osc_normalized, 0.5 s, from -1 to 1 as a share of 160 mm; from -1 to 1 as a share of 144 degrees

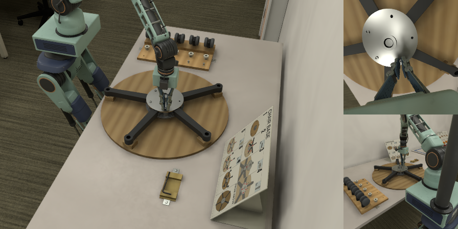R 558 -257 78, 0 0 -100, 100 8 0, 7. Base. Camera 848 -1335 1116, -17 69 -70, 97 25 1

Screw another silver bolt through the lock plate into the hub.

[-0.001, -0.002, -0.001, 0.002, -0.001, -0.312, 1.00, 0.000, 0.000, 0.000]
